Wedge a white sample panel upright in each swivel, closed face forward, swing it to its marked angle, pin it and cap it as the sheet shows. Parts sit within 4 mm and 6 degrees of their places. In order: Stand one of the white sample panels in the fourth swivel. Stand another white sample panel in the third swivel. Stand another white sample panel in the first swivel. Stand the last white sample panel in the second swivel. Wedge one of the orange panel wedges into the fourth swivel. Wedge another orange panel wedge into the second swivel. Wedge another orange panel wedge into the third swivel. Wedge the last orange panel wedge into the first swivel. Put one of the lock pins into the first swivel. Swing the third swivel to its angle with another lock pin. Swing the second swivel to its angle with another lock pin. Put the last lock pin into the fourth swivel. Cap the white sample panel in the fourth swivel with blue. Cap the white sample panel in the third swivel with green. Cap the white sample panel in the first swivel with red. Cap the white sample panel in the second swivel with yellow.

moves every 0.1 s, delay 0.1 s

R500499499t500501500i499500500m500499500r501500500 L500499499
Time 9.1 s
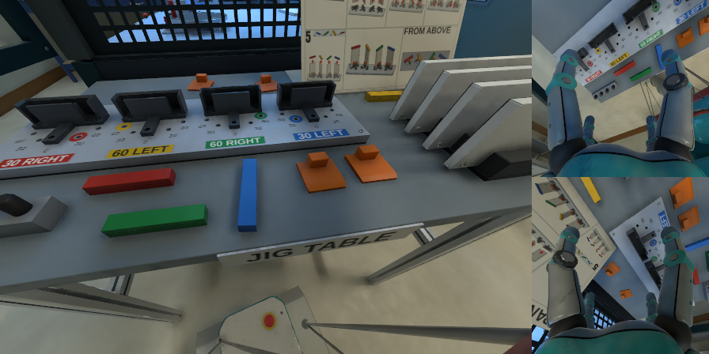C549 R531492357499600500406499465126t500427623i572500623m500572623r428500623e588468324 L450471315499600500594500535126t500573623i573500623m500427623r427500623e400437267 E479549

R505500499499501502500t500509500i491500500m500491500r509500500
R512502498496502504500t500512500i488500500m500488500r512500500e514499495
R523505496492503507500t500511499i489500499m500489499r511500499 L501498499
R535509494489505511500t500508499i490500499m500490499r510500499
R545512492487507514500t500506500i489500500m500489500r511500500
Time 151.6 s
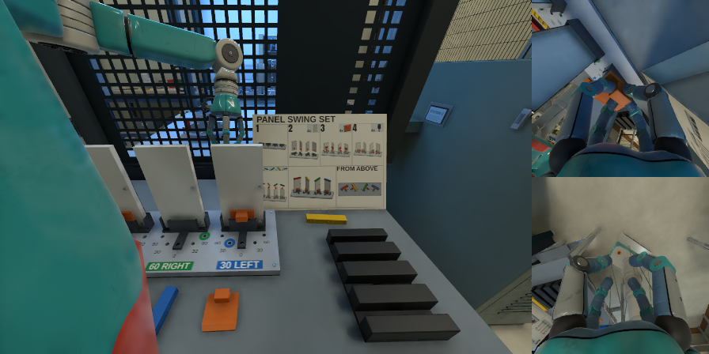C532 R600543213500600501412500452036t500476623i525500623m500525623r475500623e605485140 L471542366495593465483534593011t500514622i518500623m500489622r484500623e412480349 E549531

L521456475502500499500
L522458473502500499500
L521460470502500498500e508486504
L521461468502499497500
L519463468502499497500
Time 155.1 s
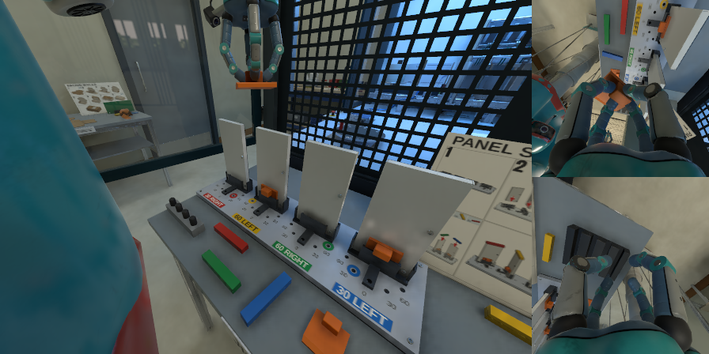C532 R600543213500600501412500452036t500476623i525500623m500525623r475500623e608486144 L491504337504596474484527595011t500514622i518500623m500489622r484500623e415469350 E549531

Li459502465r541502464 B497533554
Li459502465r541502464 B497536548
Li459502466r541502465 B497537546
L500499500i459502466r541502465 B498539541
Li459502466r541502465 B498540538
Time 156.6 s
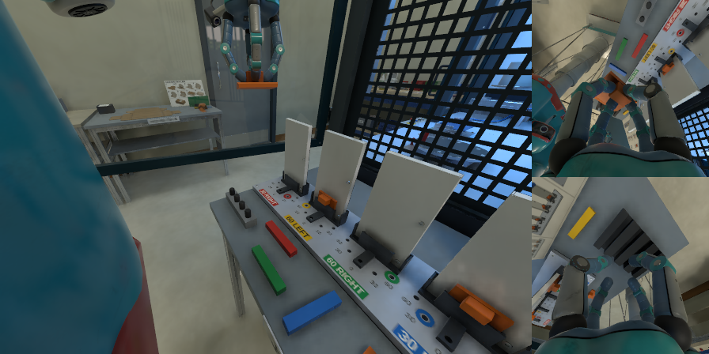C532 R600543213500600501412500452036t500476623i525500623m500525623r475500623e605486141 L491504337504596474484527595011t500514622i518500623m500489622r484500623e419469352 E549531

Li459502466r541502465
Li459502466r541502465
Li459502466r541502465 B500500500 E497501
Li459502466r541502465 E479505
Li459502466r541502465 E451511
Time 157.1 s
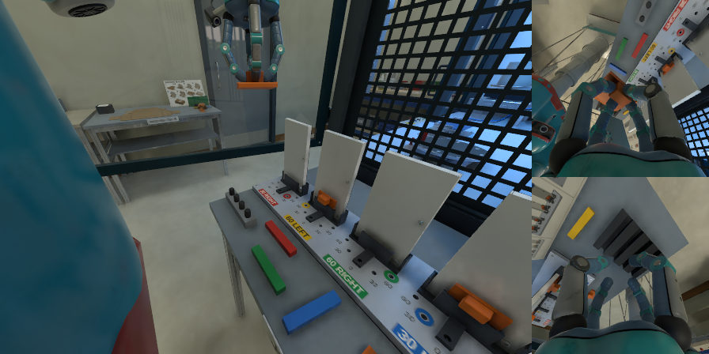C532 R600544213499600500412500452036t500476623i525500623m500525623r475500623e605485140 L491504337504596473484527595011t500514622i518500623m500489622r484500623e418470351 E549531

R500499496500501500500 L504499500500501500500i459502466r541502465 E425516
R503501497 Li459502466r541502465 E415518
R500499499 Li459502466r541502465 E428515
R496497499 L495498497i459502466r541502465
R497497500 L495498497i459502466r541502465
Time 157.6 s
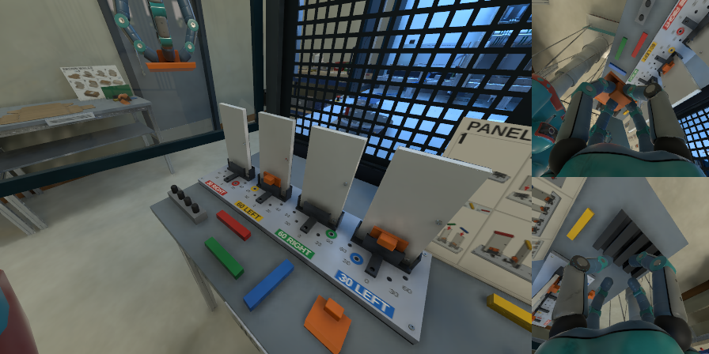C536 R599542252499600501435500424036t500476623i525500623m500525623r475500623e630484186 L454502329513596477451527583011t500514622i518500623m500489622r484500623e381468317 E527536

R500499502 L498499499500499500500i459502466r541502465
R500500502500499500500 Li459502466r541502465
Lt500471478i459502466r541502465
R499498499 L498498498i459502466r541502465
Li459502466r541502465
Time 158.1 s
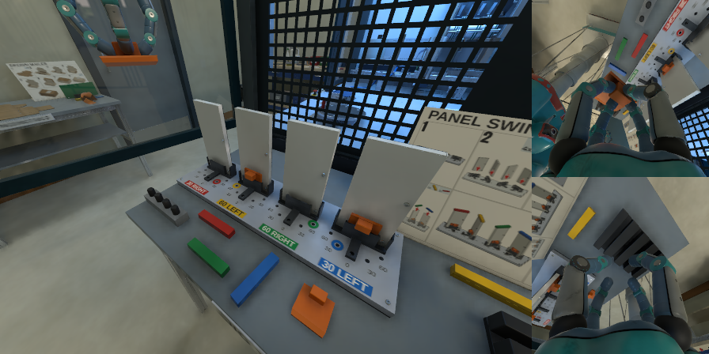C537 R598542257499600501439500421036t500476623i525500623m500525623r475500623e632484193 L449502327514596477447527581011t500514622i518500623m500489622r484500623e376468311 E525537

L501501500501501500500i459502466r541502465
L507506501504502501500i459502466r541502465
L514513501508505501500i459502466r541502465
L523523502514508502500i459502466r541502465
L530532504518510503500i459502466r541502465
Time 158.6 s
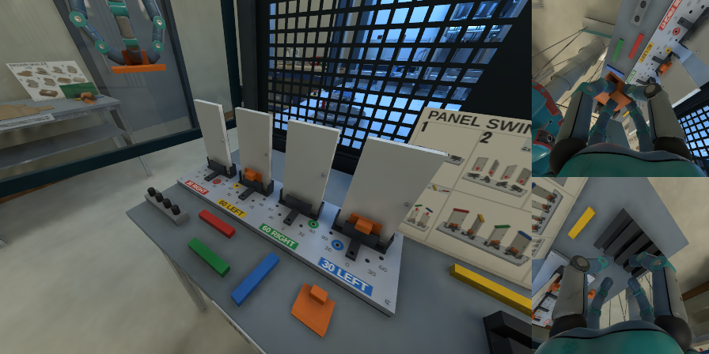C537 R598541257499600501439500421036t500476623i525500623m500525623r475500623e632484193 L453507328512598485451519585011t500514622i518500623m500489622r484500623e381472315 E525537

L536536504522512502500i459503466r541503465
L538538504524514501500i459503466r541503465
L538538502525514501500i459503466r541503465
L538538501525514500500i459503466r541503465
L538537501526515498500t500471477i459503466r541503465
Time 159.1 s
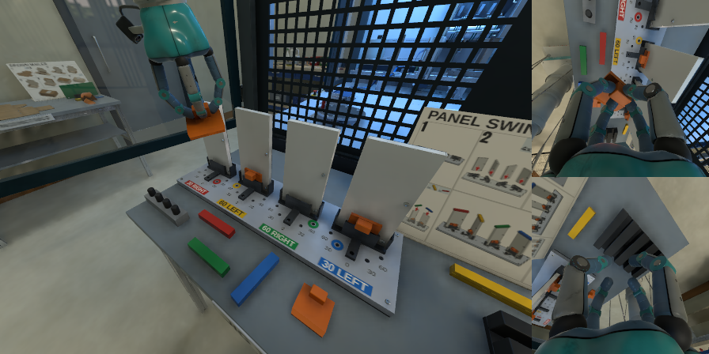C537 R598542257499600501439500421036t500476623i525500623m500525623r475500623e632484193 L472527331510597524474479594011t500514622i518500623m500489622r484500623e397486323 E525537

L539538499527515498500i459503466r541503465
L539538497528515497500i459503466r541503465
L538537496529516496500i459503465r541503465
L536536495530516496500i459503465r541503465
L534534494530516496500i459503465r541503465
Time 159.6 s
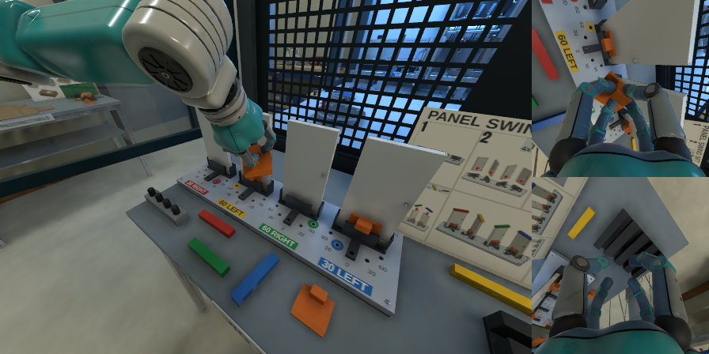C537 R598542257499600501439500421036t500476623i525500623m500525623r475500623e632484193 L494547331527573563497435576011t500514622i518500623m500489622r484500623e413505322 E525537

L532532493531516497500i459503466r541503465
L527529493530515497500i459503466r541503465
L522525496529515497500i459503466r541503465
L517520499526513498500i459503465r541503465
L511514502520510499500i459503465r541503465
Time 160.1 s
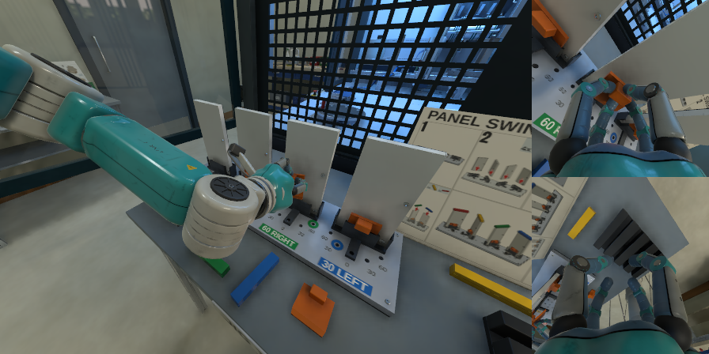C537 R598542257499600501439500421036t500476623i525500623m500525623r475500623e632484193 L510562329552530580507405530011t500514622i518500623m500489622r484500623e424519315 E525537

L506508503513506499500i459503466r541503465
L502504503508503500500i459503466r541503465
L501501502504502500500i459503465r541503465
Li459503465r541503465
Li459503465r541503465
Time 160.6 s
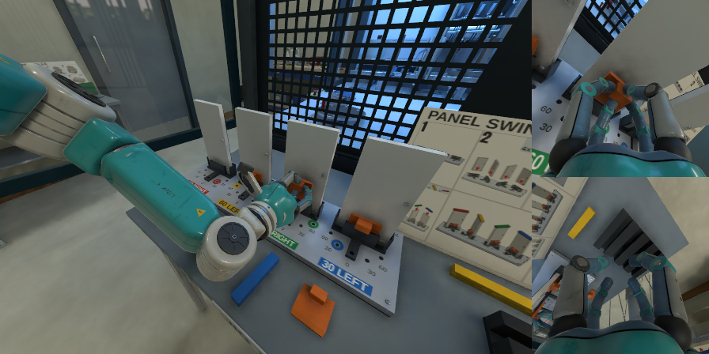C537 R598542257499600501439500421036t500476623i525500623m500525623r475500623e632484193 L513565330559514579508401512011t500514622i518500623m500489622r484500623e425521314 E525537

Li459503465r541503465
Li459503465r541503465
Li459503465r541503465
Li459503465r541503465
Li459503465r541503465
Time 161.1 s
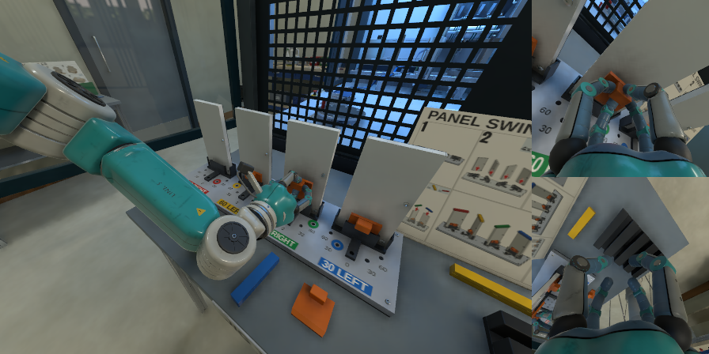C537 R598542257499600501439500421036t500476623i525500623m500525623r475500623e632484193 L513565330559514579508401512011t500514622i518500622m500489622r484500623e425520314 E525537

Li459503465r541503465
L500499500501500500500i459503466r541503466
L503501503502500499500i459503466r541503466
L504504505503499498500i459503465r541503465
L503506505502499498500i459503465r541503465e508504497
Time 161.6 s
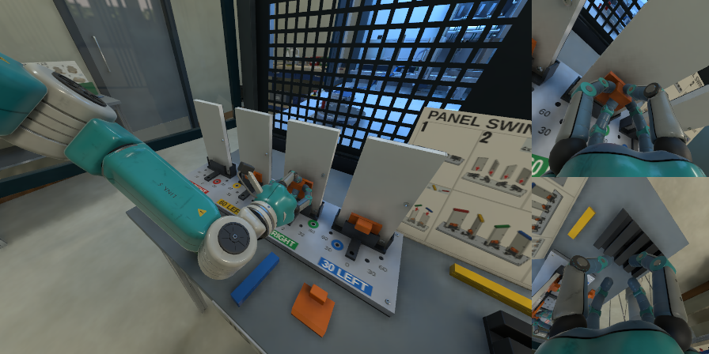C537 R598542257499600501439500421036t500476623i525500623m500525623r475500623e632484193 L514566331559512580507401510011t500514622i518500623m500489622r484500623e427522313 E525537

L502507503502500499500i459503466r541503466
L501508501501500499500i459503466r541503466
L500510500i459503466r541503466
L500511499i459503466r541503466
L500511499i459503466r541503466
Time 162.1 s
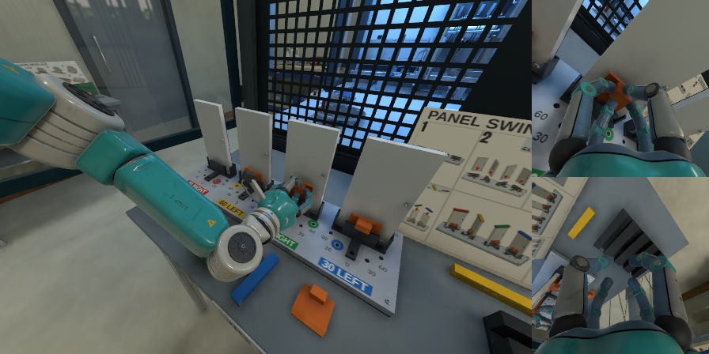C537 R598542257499600501439500421036t500476623i525500623m500525623r475500623e632484193 L515570332559509580505400508011t500514622i518500623m500489622r484500623e429523312 E525537

L499511499i459503466r541503466
L499510499i459503466r541503466
L500508499i459503466r541503466
L500505499i459503466r541503466
Li459503466r541503466
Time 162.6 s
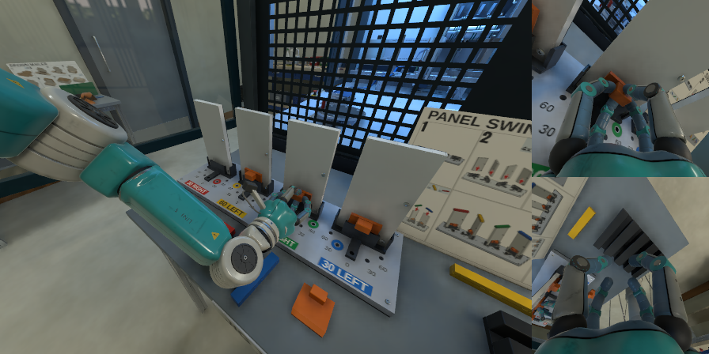C537 R598542257499600501439500421036t500476623i525500623m500525623r475500623e632484193 L515577332559509580505400508011t500514622i518500623m500489622r484500623e430527309 E525537

Li459503466r541503466
Li459503466r541503466
Li459503466r541503466
Li459503466r541503466
Li459503466r541503466
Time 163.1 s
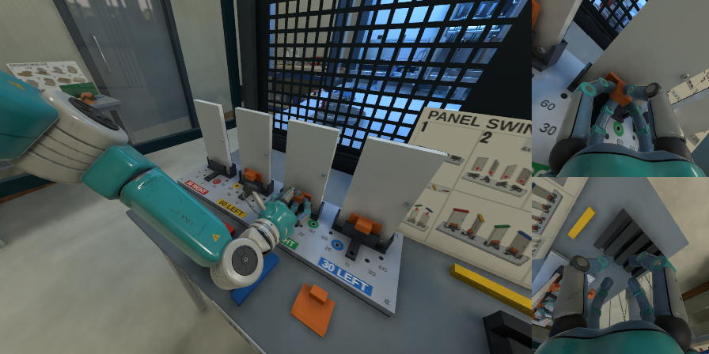C537 R598542257499600501439500421036t500476623i525500623m500525623r475500623e632484193 L515577332559509580505400508011t500514622i518500623m500489622r484500623e430527309 E525537

Lt500480488i472502483m500526481r528502483
Lt500496498i494501498m500505497r506501498
Lt500501500i501500500m500499500r499500500
Lt500502500i502500500m500498500r498500500
Lt500503499i503500499m500497499r497500499
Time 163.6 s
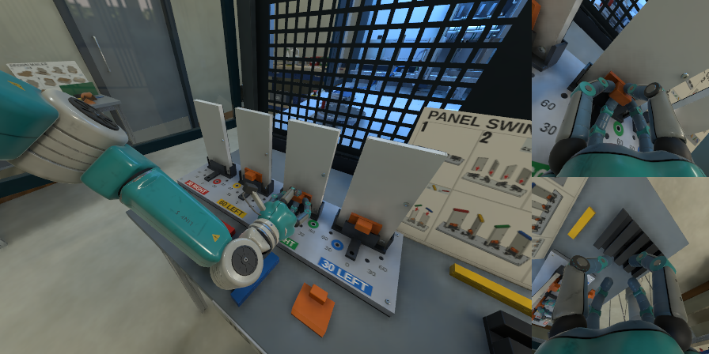C537 R598542257499600501439500421036t500476623i525500623m500525623r475500623e632484193 L515577332559509580505400508015t500516623i520500623m500487622r481500624e430527309 E525537

Lt500506500i505500500m500492500r495500500
L500499500t500508500i506500500m500489500r494500499
Lt500506501i503500500m500491501r496500500
Lm500491501
Li499500500m500491502
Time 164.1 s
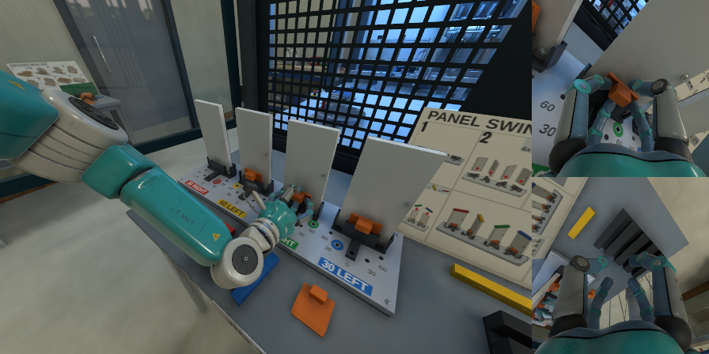C537 R598542257499600501439500421036t500476623i525500623m500525623r475500623e632484193 L515577332559509580505400508029t500524623i525500623m500481622r476500623e430527309 E525537

L498500497m500490502
L495498493m500489502
L491496488m500490502
L488491483499499501500m500492501
L490488480495496504500m500500501e493498502
